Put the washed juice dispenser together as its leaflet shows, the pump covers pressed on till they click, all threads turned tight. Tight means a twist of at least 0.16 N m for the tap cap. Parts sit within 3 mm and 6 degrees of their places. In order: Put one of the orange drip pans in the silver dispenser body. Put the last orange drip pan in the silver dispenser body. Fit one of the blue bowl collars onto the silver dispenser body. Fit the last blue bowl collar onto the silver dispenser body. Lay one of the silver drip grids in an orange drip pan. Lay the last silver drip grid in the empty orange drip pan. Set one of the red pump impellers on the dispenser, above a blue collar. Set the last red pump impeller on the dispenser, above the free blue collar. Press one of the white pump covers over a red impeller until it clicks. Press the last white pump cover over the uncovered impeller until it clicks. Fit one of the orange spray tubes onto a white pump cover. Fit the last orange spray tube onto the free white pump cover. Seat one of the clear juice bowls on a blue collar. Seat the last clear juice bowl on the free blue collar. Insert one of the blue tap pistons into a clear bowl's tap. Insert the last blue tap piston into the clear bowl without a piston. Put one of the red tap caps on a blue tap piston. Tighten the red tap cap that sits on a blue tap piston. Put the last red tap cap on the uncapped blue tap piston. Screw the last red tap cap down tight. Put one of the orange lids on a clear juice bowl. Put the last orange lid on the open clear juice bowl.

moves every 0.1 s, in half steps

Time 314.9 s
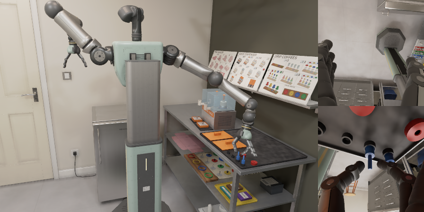C515 R633663572474593473573501432021t500479645i523598633m500519647r477601631e599555624 L346540669500600500595500530126t500576645i523426647m500426647r477426647e351453594

hold
hold
hold
Rt500504500m500496500r500502498
Rt500505500m500495500
Rt500505500m500495500
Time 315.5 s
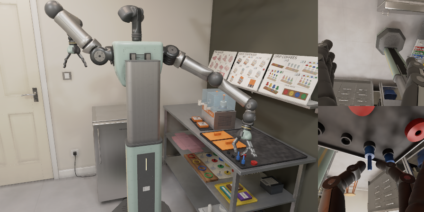C515 R633664572474593473573501432015t500482645i523598633m500515647r477600632e599555624 L346540669500600500595500530126t500576645i523426647m500426647r477426647e351453594

Rt500505500m500495500
Rt500505500m500495500
Rt500505500m500495500
Rt500505500m500495500
Rt500505500m500494500
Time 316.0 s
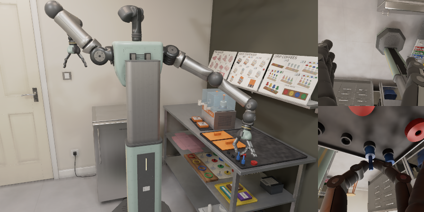C515 R633664572474593473573501432005t500488645i523598633m500510647r477600632e599555624 L346540669500600500595500530126t500576645i523426647m500426647r477426647e351453594

Rt500504498i500504496m500494497r500502498
Rt500507496i500501499m500488494r500499500
Rt500510495i500498502m500483491r500496503
Rt500510495i500495504m500484492r500494505
Rt500511495i500495504m500484492r500495504
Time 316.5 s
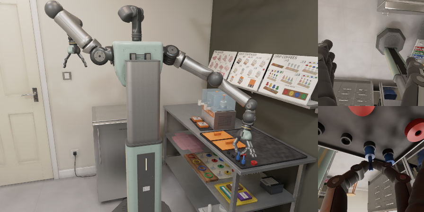C515 R633664572474593473573501432002t500489645i523595636m500509646r477593637e599555624 L347540669500600500595500530126t500576645i523426647m500426647r477426647e351453594

Ri500495504r500497502
Rt500510496i500496503r500497502
Rt500509497i500497502m500486494
Rt500505498m500491496r500497502
R499492498500502500500i500500499m500493497r500499501
R499476498500504500500t500505498i500501499
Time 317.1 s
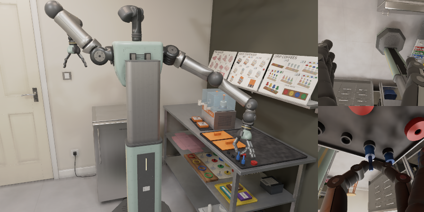C515 R633663571474593473573501431003t500488645i523589640m500509647r477589640e599555624 L347540669500600500595500530126t500576645i523426647m500426647r477426647e351453594

R494464512500508500500i500500499r500502498
R486462534500514500500i500496502m500492497r500503498
R480462552499522498500
R474460567500530500500i500495503m500491496
R471462576500536500500t500506498i500495503m500489496r500502499
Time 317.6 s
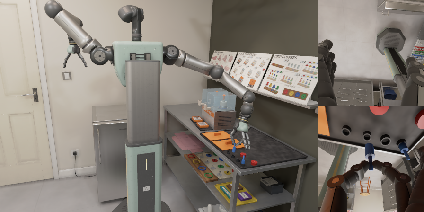C515 R629652584470593479558500418003t500488645i523585642m500509647r477591639e604546640 L347540670500600500595500530126t500576645i523426647m500426647r477426647e351453594

R470464575498538501500t500507497i500495503m500488495r500499500
R472464574498538501500t500508497i500495502m500487495r500498501
R472464574501538502500t500509496m500486493r500498501
R473466575501538502500t500510496i500497501m500484493r500495503
R473466575498538501500t500511495m500484492r500494503
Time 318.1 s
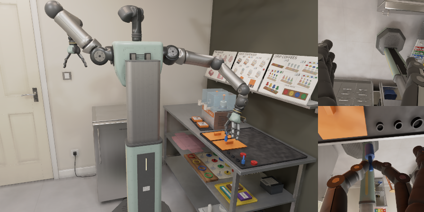C515 R621643605464593491525500403002t500489645i523579644m500509646r477587641e607531655 L347540670500600500595500530126t500576645i523426647m500426647r477426647e351453594

R473466575500538500500t500509496i500499501m500486494
R473464575500538500500t500506498m500491497r500496502
R473466575501538502500t500504498i500501499m500493497r500497502
R473466575501538502500i500503499r500498501
R472466574501538502500i500504498r500500499
